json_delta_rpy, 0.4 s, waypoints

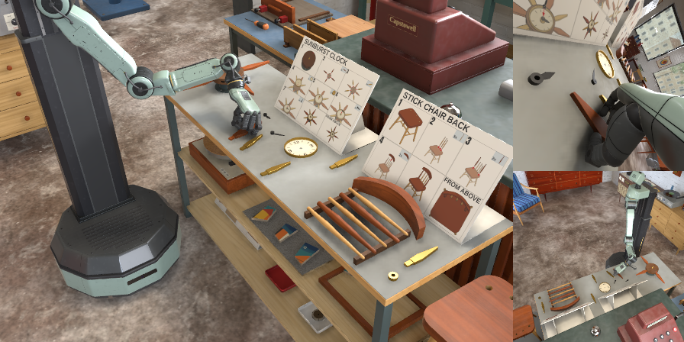R 470 460 0, 8 -36 -93, 98 18 2, 24, tips 22 26 128, 22 86 130, 8 52 89, -13 48 80. Base. Camera 1975 -387 1105, -69 41 -60, 54 84 -5

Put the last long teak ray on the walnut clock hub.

{"arm": {"position": {"x": 0.0, "y": -0.2, "z": -1.7}, "rotation": {"roll": 0.0, "pitch": 0.1, "yaw": 0.0}, "grip": 0.15, "thumb": {"thumb_x": 1.0, "thumb_y": 5.0, "thumb_z": 0.0}, "index": {"index_x": 1.0, "index_y": -4.0, "index_z": 0.0}, "middle": {"middle_x": 0.0, "middle_y": 0.0, "middle_z": 0.1}, "ring": {"ring_x": 0.0, "ring_y": -0.2, "ring_z": -0.4}}, "base": {"forward": -0.1, "left": 0.0, "turn_left": 0.0}}
